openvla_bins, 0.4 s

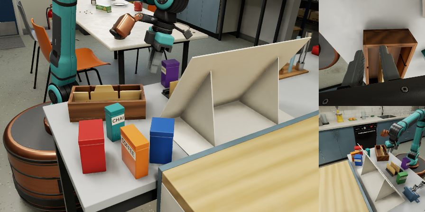R -25 -126 937, -27 88 39, 35 47 -81, 25. Base. Camera 1334, 3 -87 -49

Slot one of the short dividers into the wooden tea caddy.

187 125 154 129 107 116 68 128 128 128
